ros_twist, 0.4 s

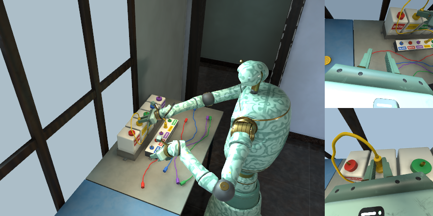R 710 76 215, 87 21 -45, 23 -97 0, 19. L 471 366 264, 70 -22 -68, -30 -96 0, 38. Base. Camera 24 1351 1346, 31 -75 -58, -92 -39 1

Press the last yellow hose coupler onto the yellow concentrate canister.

right_twist: {linear: {x: 0.000, y: -0.001, z: -0.002}, angular: {x: 0.00, y: 0.00, z: 0.00}}
right_gripper: {position: 0.000}
left_twist: {linear: {x: 0.000, y: -0.003, z: -0.003}, angular: {x: 0.01, y: 0.01, z: -0.01}}
left_gripper: {position: 0.038}
cmd_vel: {linear: {x: 0.000, y: 0.000}, angular: {z: 0.000}}
